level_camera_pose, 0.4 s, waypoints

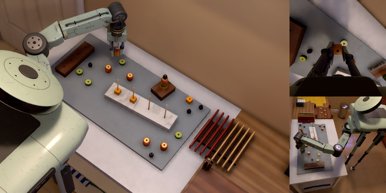R -39 1557 1316, 0 100 0, 100 0 -6, 23. Base. Camera 1649, 5 82 56, 100 -6 0
R490889579500600500600500494023 B500500500

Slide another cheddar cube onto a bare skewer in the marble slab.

R506875549500600500597500474020
